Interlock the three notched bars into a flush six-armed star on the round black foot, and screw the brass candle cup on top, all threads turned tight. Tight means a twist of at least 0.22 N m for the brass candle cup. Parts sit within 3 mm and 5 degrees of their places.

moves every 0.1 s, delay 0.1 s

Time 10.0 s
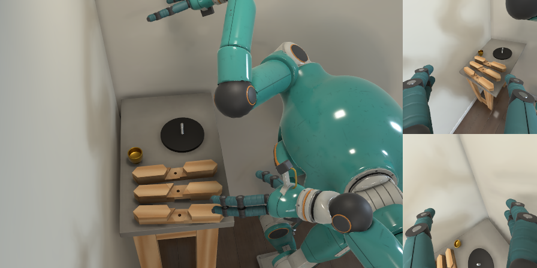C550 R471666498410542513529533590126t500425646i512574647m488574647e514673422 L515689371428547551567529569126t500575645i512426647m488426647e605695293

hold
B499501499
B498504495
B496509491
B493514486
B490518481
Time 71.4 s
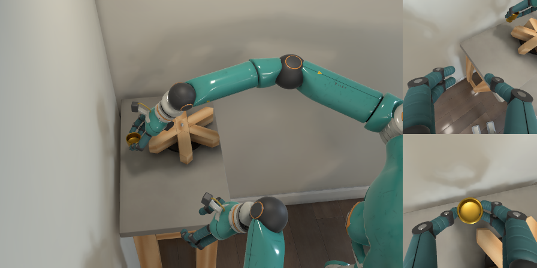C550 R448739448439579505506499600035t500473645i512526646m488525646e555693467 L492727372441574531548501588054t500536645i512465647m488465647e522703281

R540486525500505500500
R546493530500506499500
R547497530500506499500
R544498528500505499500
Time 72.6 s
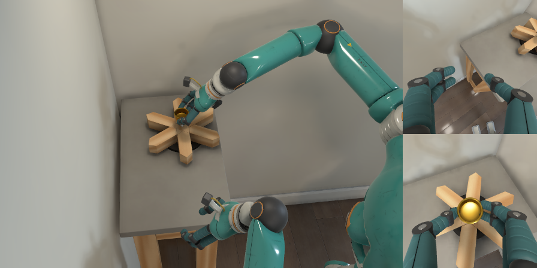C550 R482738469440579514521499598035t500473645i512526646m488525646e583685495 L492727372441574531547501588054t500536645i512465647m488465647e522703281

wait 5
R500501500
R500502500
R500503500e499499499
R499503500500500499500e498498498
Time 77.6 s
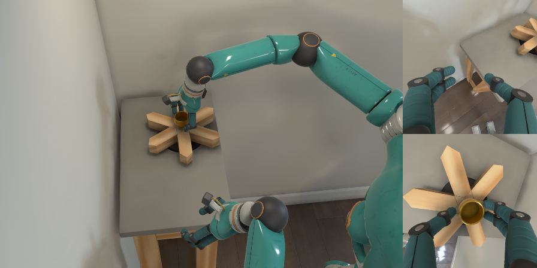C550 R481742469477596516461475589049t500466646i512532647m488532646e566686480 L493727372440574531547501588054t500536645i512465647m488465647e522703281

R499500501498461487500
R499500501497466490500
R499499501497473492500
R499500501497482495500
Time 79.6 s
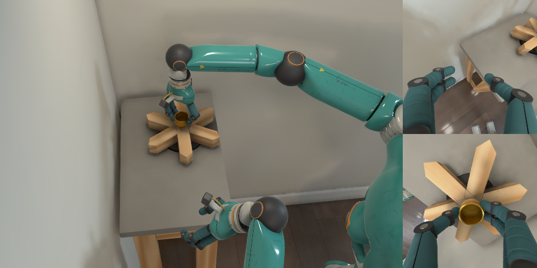C550 R481741469500600500423500564035t500475645i512526646m488528646e555690467 L492727372441574531547501588054t500536645i512465647m488465647e522703281

R500499499500554499500t500525490i500480494m500479494
R501499499500555500500t500528488i500477493m500477493
R501499499500555500500t500529487i500476492m500476492
R501499499499555499500t500528487
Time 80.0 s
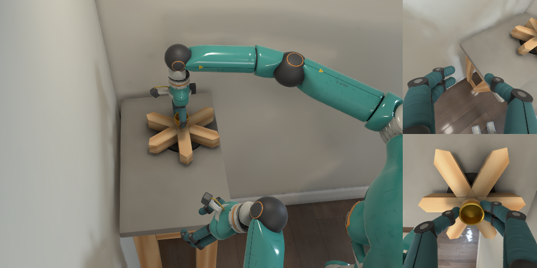C550 R480741469500600501492499600034t500475645i512526646m488528646e555690466 L492727372441574531547501588054t500536645i512465647m488465647e522703281

R502499499499555499500
R502499499500555499500
R502499498500555499500e500496499
R502499498499554499500
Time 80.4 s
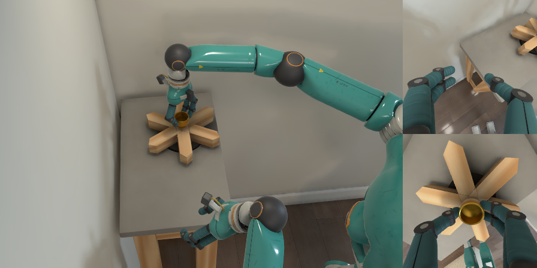C550 R480741470500600501567499574034t500475645i512526646m488527646e555690465 L492727372441574531548501588054t500536645i512465647m488465647e522703281

R502499498499554499500
R502499497499555499500
R502499497499555500500
R501499496499554500500
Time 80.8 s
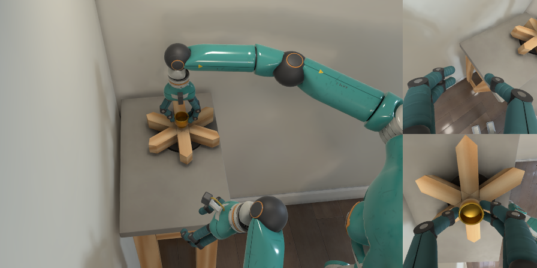C550 R480741470500600501600500501034t500475645i512525646m488527646e555689465 L492727372441574531548501588054t500536645i512465647m488465647e522703281

R501499496500554499500
R501499496500554499500
R500499496499555499500
R500499496499555500500
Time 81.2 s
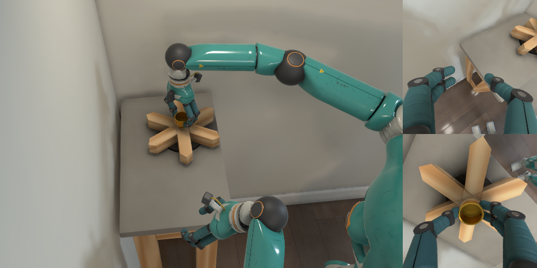C550 R481741471500600501569501428034t500475645i512525646m488527646e555688465 L493727372441574531548501588054t500536645i512465647m488465647e522703281

R500499496500554500500e500494499
R499499496499554500500
R499499496499555500500
R499499496499555500500
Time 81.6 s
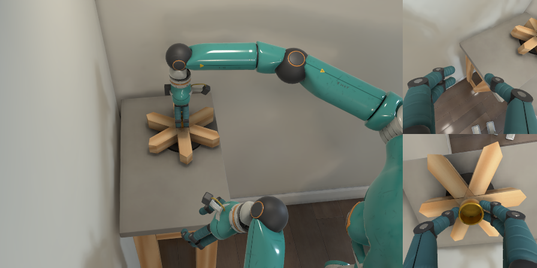C550 R481741470500600501495501400034t500475645i512525646m488527646e555687465 L493727372441574531548501588054t500536645i512465647m488465647e522703281

R499499497500554500500
R499499497500553500500
R498499497500547500500
R498499498499539500500
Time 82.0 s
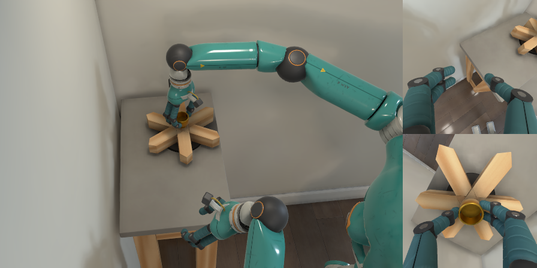C550 R481742470500600501424501435034t500475645i512525646m488527646e556686466 L493727372440574531547501588054t500536645i512465647m488465647e522703281

R499499498499523500500
hold
hold
hold
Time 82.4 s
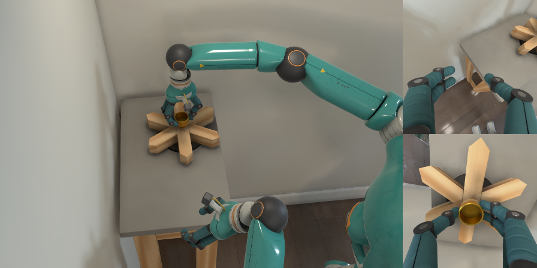C550 R481742470501600500405501467034t500475645i512525646m488527646e556686465 L493727372440574531547501588054t500536645i512465647m488465647e522703281

R499499499500498501500t500516495i500488497m500488497
R499499499500497501500t500499500i500499500m500499500
R499499499500494500500t500499500i500501500m500501500
R499499499500488500500t500498500i500503500m500503500
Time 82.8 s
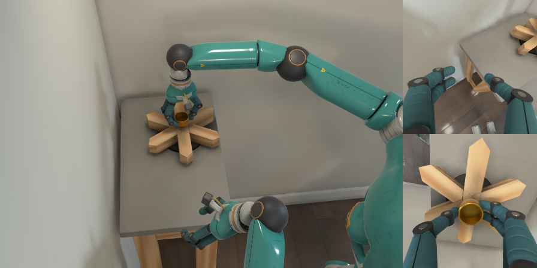C550 R481741469500600500406500465037t500472645i512525647m488527646e556685466 L493727372440574531548501588054t500536645i512465647m488465647e522703281

R499500500500473500500t500498500i500504500m500504500
R499500500500459501500i500503500
R500500500500450501500m500500499
R500500501501446501500t500501499m500499500
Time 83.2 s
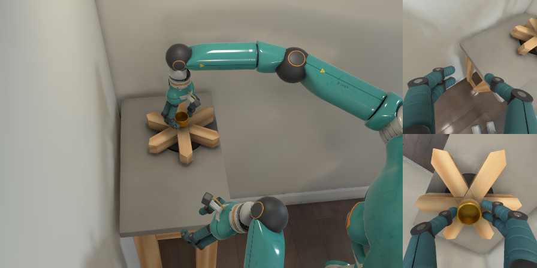C550 R481741469500600500432500427044t500469646i512529647m488531646e555686465 L493727372441574531548501588054t500536645i512465647m488465647e522703281

R499500500501444500500
R499500500500444500500
R499500499500444500500
R499500500500444501500
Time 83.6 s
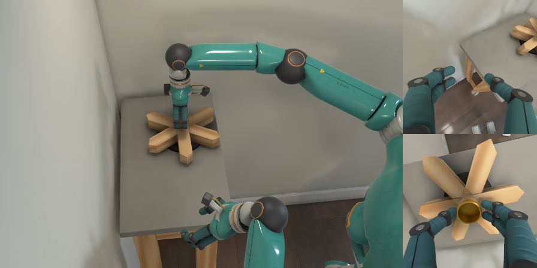C550 R481741469500600500498500400044t500469645i512529647m488530646e555687465 L493727372441574531548501588054t500536645i512465647m488465647e522703281

R500500500500444501500t500502500
R500500500500444500500
R500500499501444500500t500502500
R499501498500444501500
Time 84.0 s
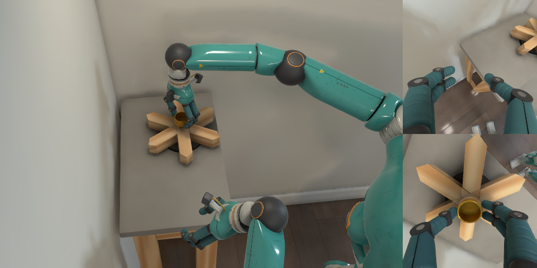C550 R480741470500600500573500432043t500469645i512529647m488530646e555688465 L493727372441574531548501588054t500536645i512465647m488465647e522703281

R500500500500444501500
R500500500500444500500e501498498
R500500500500444501500t500499500
R500500499500444501500
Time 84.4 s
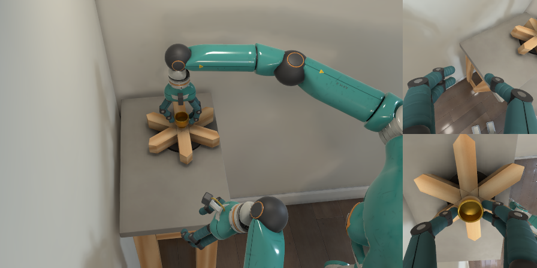C550 R480742469500600500598500519042t500471645i512529647m488530646e555688465 L493728372441574531548501588054t500536645i512465647m488465647e522703281

R500498500500444501500
R500500499500444500500
R500500499500444500500
R500500499500443501500
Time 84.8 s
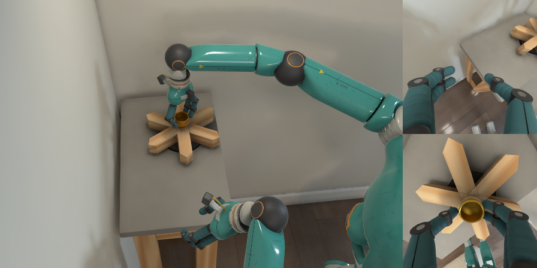C550 R480741469500600500551500586043t500470645i512530647m488530646e555689466 L493727372441574531548501588054t500536645i512465647m488465647e522704282

R501500500500443501500i500498499
R501500500500444501500
R501501500500444501500i500498499
R501500500500445500500i500498500
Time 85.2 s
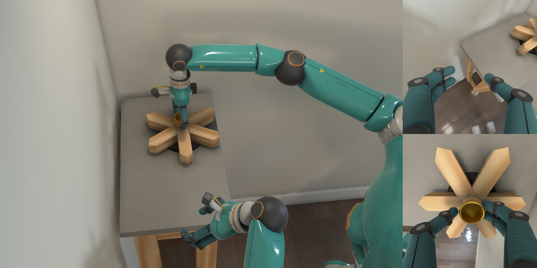C550 R481741469500600500470500595043t500470645i512530646m488530646e555690467 L493727372441574531548501588054t500536645i512465647m488465647e522704282

R500500500500452500500
R500500500500462500500i500498500
R500500500500477501500
Rm500498500
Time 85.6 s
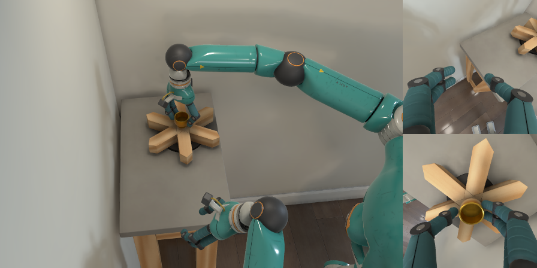C550 R481741469500600500421500561043t500470645i512529646m488531647e555691467 L492727372441574531548501588054t500536645i512465647m488465647e522704281

R500500500500499500500m500498499
R500500500i500501500
hold
Rt500503500i500496500m500500501
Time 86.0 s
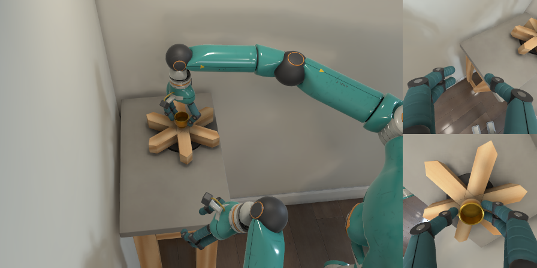C550 R481741469500600500417500555043t500470645i512529646m488530646e555691467 L492727372441574531548501588054t500536645i512465647m488465647e522704282

Rt500504500
R500500500500501500500t500504500m500501500
R500500500500502500500t500504500i500501500
R500500500500503500500i500496499m500496499
R500500500500506500500t500513496i500488497m500488498
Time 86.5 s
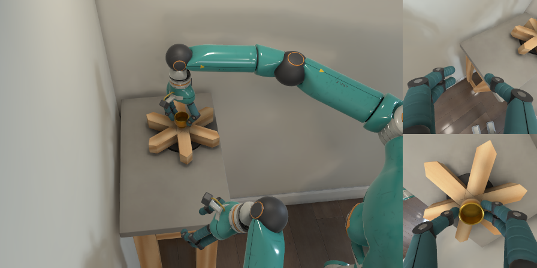C550 R481741469500600500418500557039t500473645i512528647m488531646e555691467 L493727372441574531548501588054t500536645i512465647m488465647e522704282

R500500500500511500500t500522491i500480494m500481495
R500500500500524500500t500524490i500479493m500480494
R500500500500538499500t500518493i500484495m500484496
R500500500500548499500t500519493i500483495m500483496
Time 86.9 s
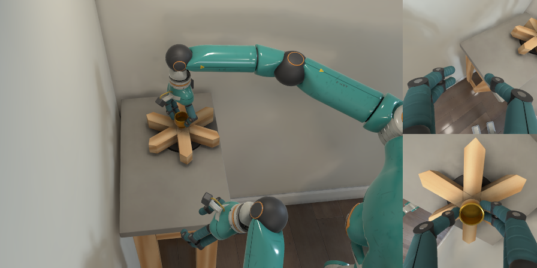C550 R481741469500600500436499577034t500475645i512526646m488528646e555690467 L492727372441574531548501588054t500536645i512465647m488465647e522704281

R500500500500554499500t500522491i500481494m500481495
R501500500500556499500t500525490i500479493m500478494
R501500499500556499500t500526488i500478492m500477493
R502500499500556499500
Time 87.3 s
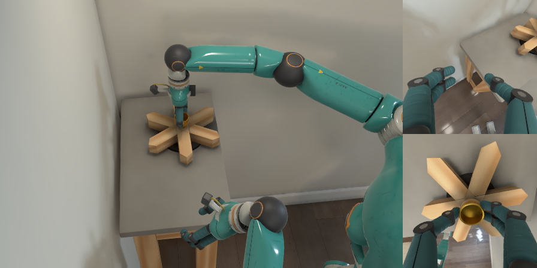C550 R480741469500600501510499599034t500475645i512525646m488528646e555690466 L492727372441574531547501588054t500536645i512465647m488465647e522704281

R502500499499556499500
R502500498499556499500
R502499497500556499500
R502499497500556499500
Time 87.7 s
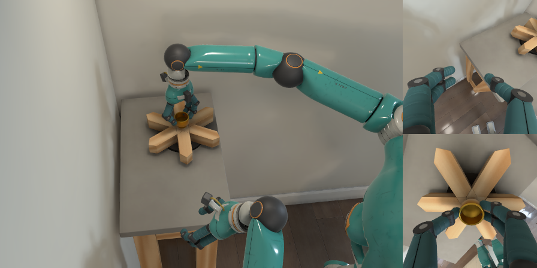C550 R480742470500600501581500559034t500475644i512525646m488528646e554690465 L492727372441574531548501588054t500536645i512465647m488465647e522704282

R502500496499556500500
R502500496499556500500
R501499495499556499500
R500499495499556499500
